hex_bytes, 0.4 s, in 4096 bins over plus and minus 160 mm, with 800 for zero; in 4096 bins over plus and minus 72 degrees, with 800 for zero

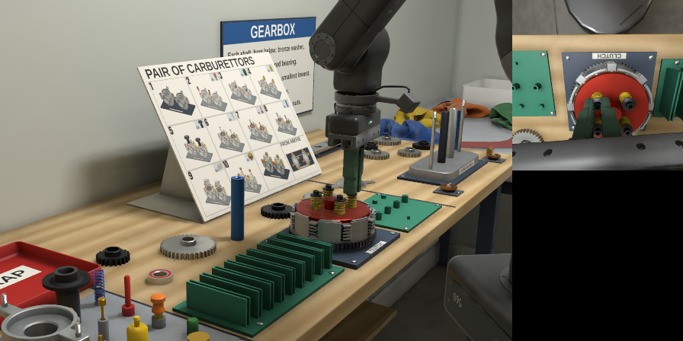R 160 304 1059, 0 100 0, -48 0 -88, 9. Base. Camera 394, 0 26 97, 100 -1 0

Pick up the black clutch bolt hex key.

7FF7D57B88037FA7F1D1B800800800
